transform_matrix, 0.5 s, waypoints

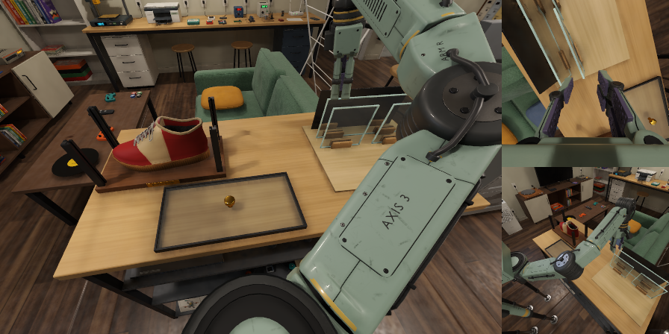R 779 -179 223, -4 -19 -98, -99 17 1, 42. Base. Head 6 47. Camera 236 8 467, 68 7 -73, 10 -100 0
matrix: -0.163 -0.986 -0.042 0.779 -0.967 0.168 -0.190 -0.179 0.194 0.009 -0.981 0.223; gripper: 0.042
base: 0.000 0.000 0.000
head: 0.100 0.815

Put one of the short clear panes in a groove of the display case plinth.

matrix: 0.171 -0.985 0.038 0.795 -0.953 -0.175 -0.249 -0.244 0.252 0.006 -0.968 0.213; gripper: 0.036
